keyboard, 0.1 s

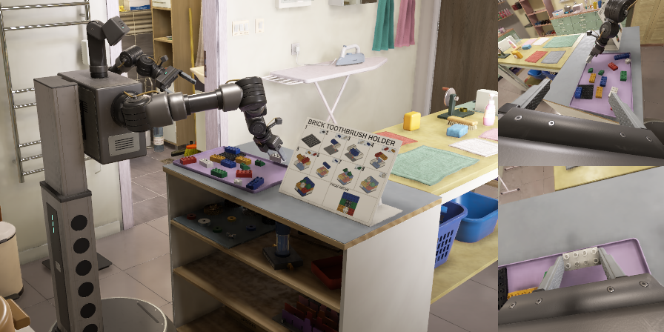R 115 810 2413, 43 79 44, 72 0 -70, 62. L -273 579 2615, 84 44 -31, -49 42 -76, 110. Base. Camera 870, 0 33 94, 100 0 0

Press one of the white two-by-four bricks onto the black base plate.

R> a10 r5 w9 q6 x13
